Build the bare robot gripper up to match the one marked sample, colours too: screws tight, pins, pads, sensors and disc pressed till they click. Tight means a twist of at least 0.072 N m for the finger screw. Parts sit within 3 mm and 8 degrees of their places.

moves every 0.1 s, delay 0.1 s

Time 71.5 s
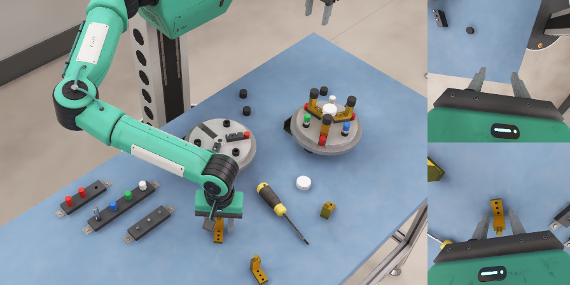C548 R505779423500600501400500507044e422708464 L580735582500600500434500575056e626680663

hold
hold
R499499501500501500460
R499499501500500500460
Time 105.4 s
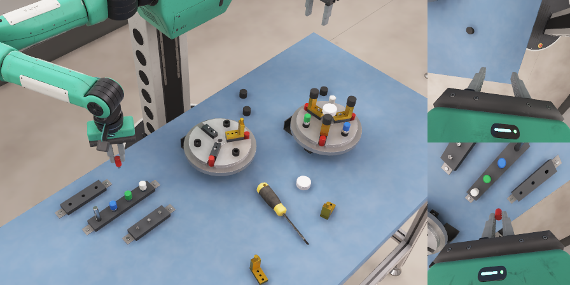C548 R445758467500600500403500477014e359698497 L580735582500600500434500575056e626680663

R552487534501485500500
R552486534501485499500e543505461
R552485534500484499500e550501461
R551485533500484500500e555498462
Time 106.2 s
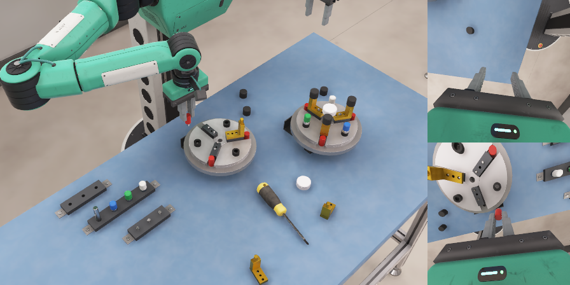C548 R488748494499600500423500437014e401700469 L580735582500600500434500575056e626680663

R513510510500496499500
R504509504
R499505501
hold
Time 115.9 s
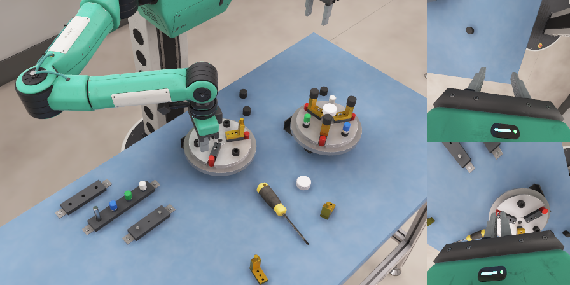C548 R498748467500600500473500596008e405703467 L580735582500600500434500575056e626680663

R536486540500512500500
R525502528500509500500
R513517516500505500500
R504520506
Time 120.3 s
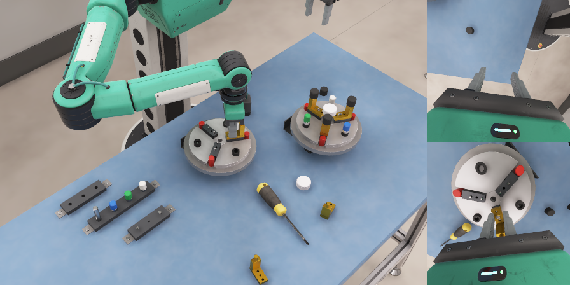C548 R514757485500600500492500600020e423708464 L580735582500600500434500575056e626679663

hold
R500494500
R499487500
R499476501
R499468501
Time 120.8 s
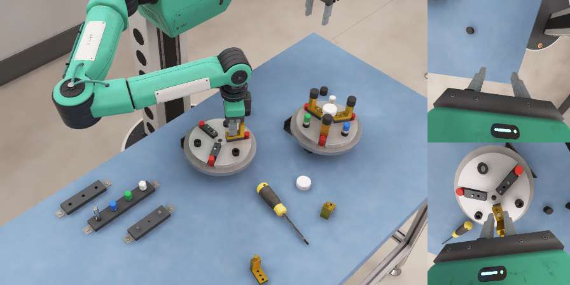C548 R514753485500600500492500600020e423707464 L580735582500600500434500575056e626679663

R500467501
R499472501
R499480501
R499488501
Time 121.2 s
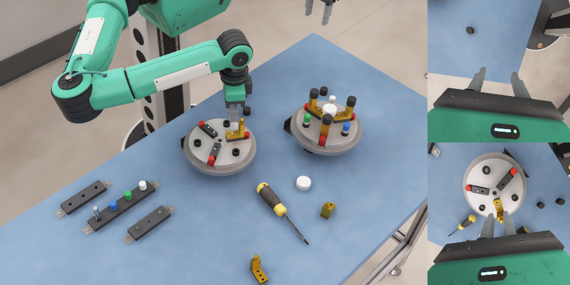C548 R514740485500600500492500600020e425701463 L580735582500600500434500575056e626679663

R499494501
hold
hold
hold
B502496500
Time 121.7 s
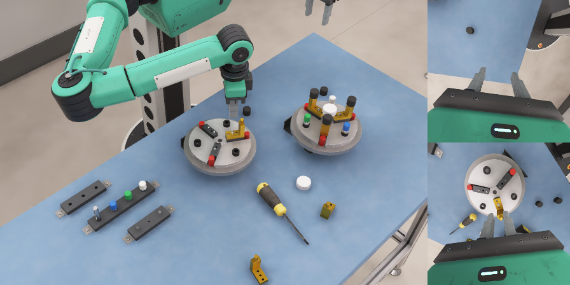C548 R514738485500600500492500600020e425701463 L580735582500600500434500575056e626679663

B506486500
B513472500
B518460500
B521453499
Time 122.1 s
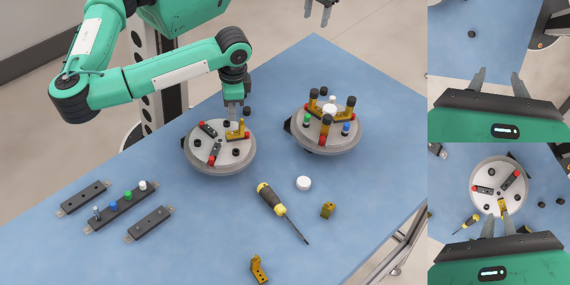C548 R512738480500600500492500600020e422701457 L578735577500600500434500575056e623679657

B522451499
B521455500
B517464500
B511476500
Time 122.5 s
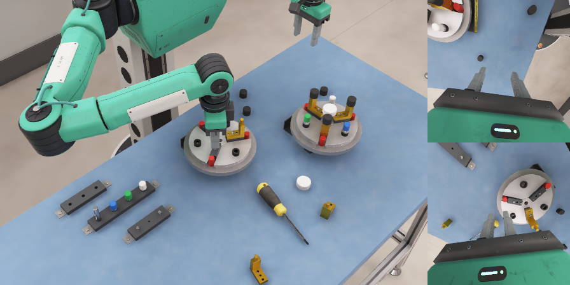C548 R501739458500600501493499600020e413701437 L568735555500600501434500575056e614679637

hold
hold
hold
hold
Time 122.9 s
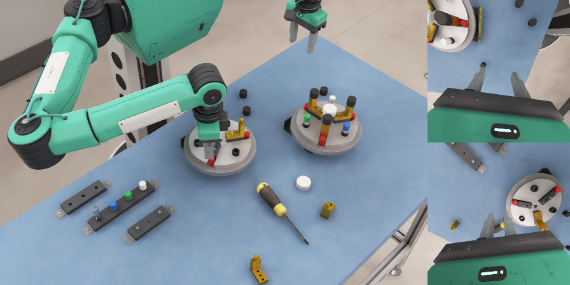C548 R499738452500600501493499600020e410701431 L565735549500600500434500575056e611679631

hold
hold
hold
hold
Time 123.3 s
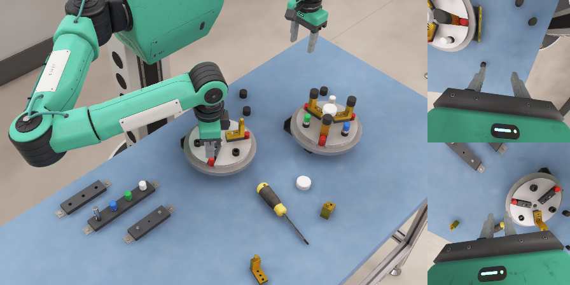C548 R499738452500600501493499600020e410701431 L565735549500600500434500575056e611679630

hold
hold
R505502499500498500500
R514504497500494500500
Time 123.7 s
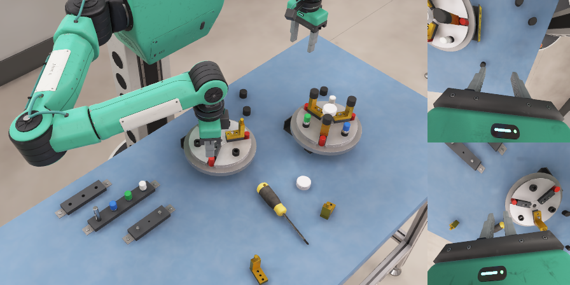C548 R499738452500600500492500600020e411701431 L565735550500600500434500575056e611679631

R528508494500489500500
R540512492500485500500
R551515489500481500500
R559517487499478500524
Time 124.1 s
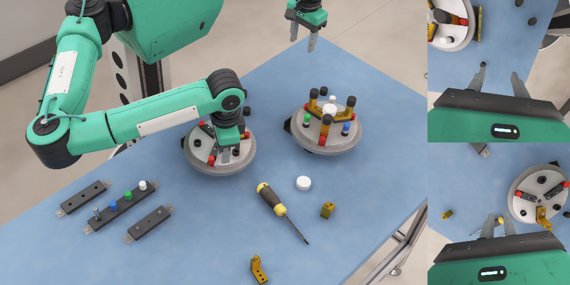C548 R511742450500600501477499597020e421703430 L565735550500600500434500575056e611679631

R562518486499477499500
R562517486500477499500
R561516486500477499500
R562516487499476499500
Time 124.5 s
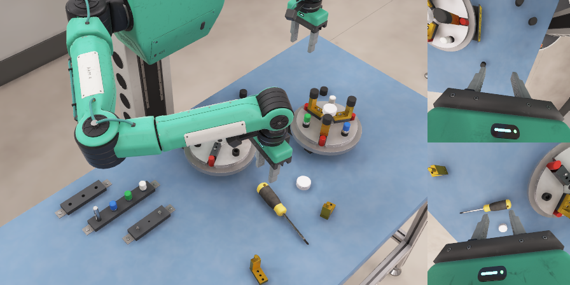C548 R540751443499600501443498582044e451706436 L566735550500600500434500575056e611679631

R558515487499478499500
R552515488499480499500
R542514490499484499500
R532512493499487499500
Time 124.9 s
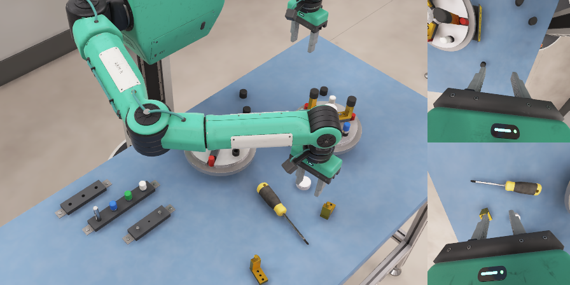C548 R565758437499600501420498560044e474706447 L566735550500600500434500575056e611679631

R520508495499491499500
R511505497499495499500
R504502498
hold
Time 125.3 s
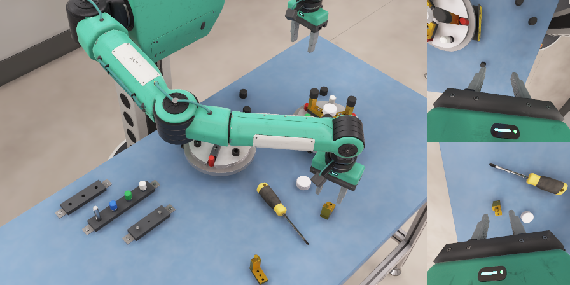C548 R573762435499600500414499551044e481706451 L566735550500600500434500575056e611679631

R499499500500500499500
hold
hold
R498504500500502500500
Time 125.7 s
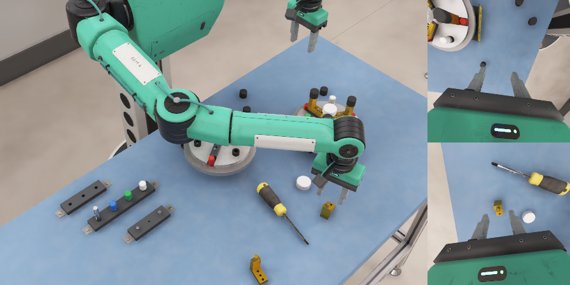C548 R574762435500600500414500551044e482706452 L566735550500600500434500575056e611679631

R499511499500503499500
R499521499500503499500
R498527499
R499529501
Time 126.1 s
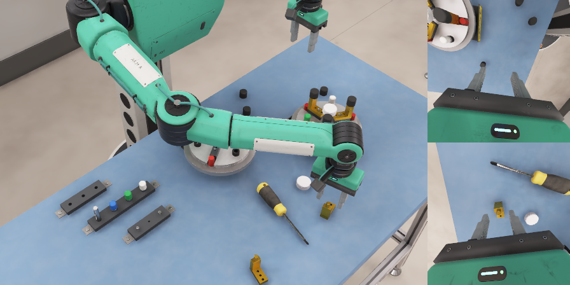C548 R574769435500600500416500554044e482711452 L566735550500600500434500575056e611679631

R499527501
R498519501
R498511500
R499504500
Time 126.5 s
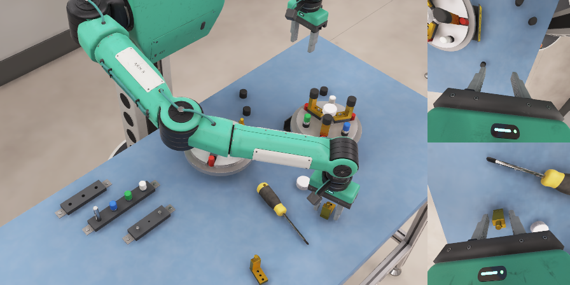C548 R574779435500600500416500554044e482715454 L566735550500600500434500575056e611679631

hold
hold
R498499500500500500460
R498499500500500500460
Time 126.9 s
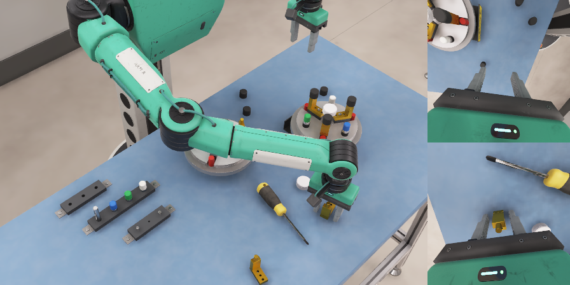C548 R574780435500600500416500554034e482715454 L566735550500600500434500575056e611679631

R498499501500500500466
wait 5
R498498500
hold
hold
R498499500
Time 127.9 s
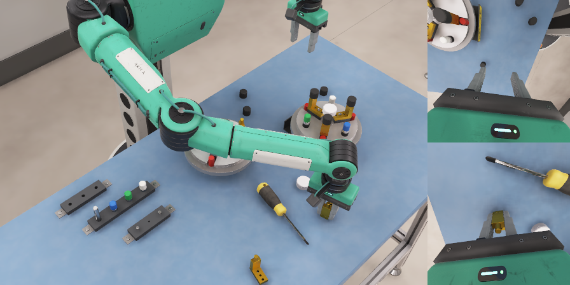C548 R574780435500600500416500554022e482715454 L566735550500600500434500575056e611679631

hold
R498498500
R498492501
R497485502
R487476506500499500500
R475469511500498500500
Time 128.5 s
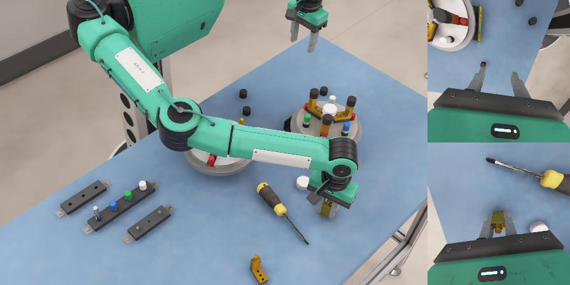C548 R573776435500600500416500554022e479713451 L566735550500600500434500575056e611679631

R461470517500496499500
R450475523501495500500
R444478526501495501500
R444480527501495501500
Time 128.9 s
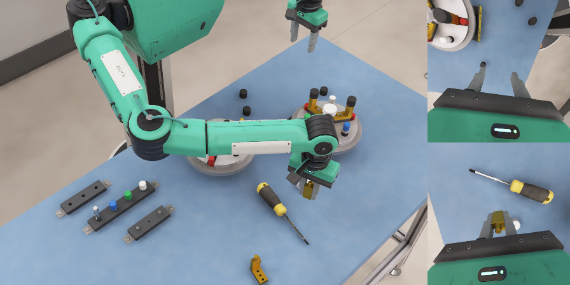C548 R558766442501600499413502549022e464710441 L565735550500600500434500575056e611679631

R444481527501494501500
R444482527501494501500
R444482527501494501500
R443483527501494501500
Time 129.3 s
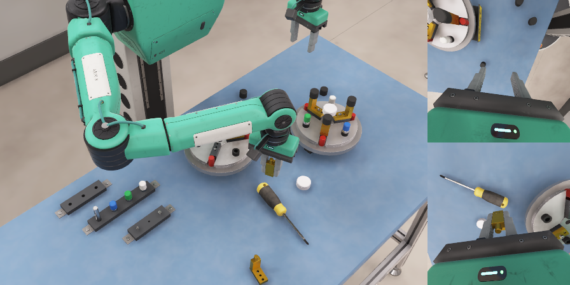C548 R535757454501600500409501541022e443708433 L566735550500600500434500575056e611679631

R446487526501495500500
R450492523501495501500
R458498520501496501500
R468501516501497501500
